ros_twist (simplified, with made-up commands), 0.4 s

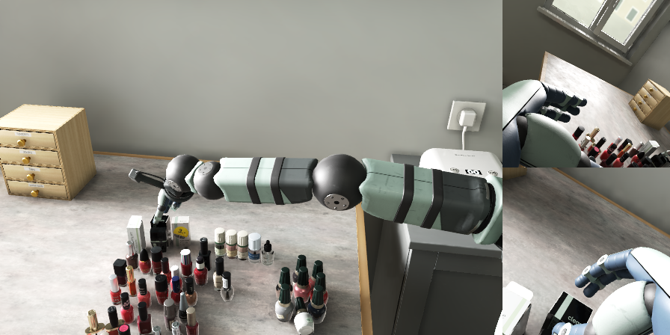R 743 -369 79, 43 7 -90, 6 -100 -5, 39, tips 13 14 104, 20 65 105, 5 65 105, -8 34 56. L 536 96 228, 21 -97 -15, -97 -22 4, 81, tips 13 10 103, 18 -89 104, 3 -89 105, -11 -90 102. Camera 401 441 665, 15 -86 -48, -99 -17 0

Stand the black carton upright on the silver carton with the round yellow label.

right_twist: {linear: {x: 0.000, y: -0.001, z: -0.013}, angular: {x: 0.00, y: 0.00, z: 0.00}}
right_gripper: {position: 0.039}
right_thumb: {thumb_x: 0.000, thumb_y: 0.000, thumb_z: 0.000}
right_index: {index_x: 0.000, index_y: 0.000, index_z: 0.000}
right_middle: {middle_x: 0.000, middle_y: 0.000, middle_z: 0.000}
right_ring: {ring_x: 0.000, ring_y: 0.000, ring_z: 0.000}
left_twist: {linear: {x: 0.000, y: 0.000, z: 0.000}, angular: {x: 0.00, y: 0.00, z: 0.00}}
left_gripper: {position: 0.081}
left_thumb: {thumb_x: 0.000, thumb_y: 0.000, thumb_z: 0.000}
left_index: {index_x: 0.000, index_y: 0.000, index_z: 0.000}
left_middle: {middle_x: 0.000, middle_y: 0.000, middle_z: 0.000}
left_ring: {ring_x: 0.000, ring_y: 0.000, ring_z: 0.000}
